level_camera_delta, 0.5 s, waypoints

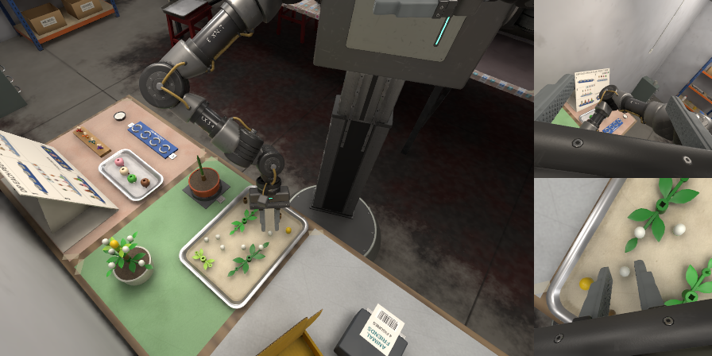R 9 815 430, 3 88 -47, -100 0 -6, 28. L 158 172 476, -99 7 14, 11 -27 96, 110. Camera 865, 0 80 60, 100 0 0

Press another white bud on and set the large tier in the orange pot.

R501506498500500500500 L500500499
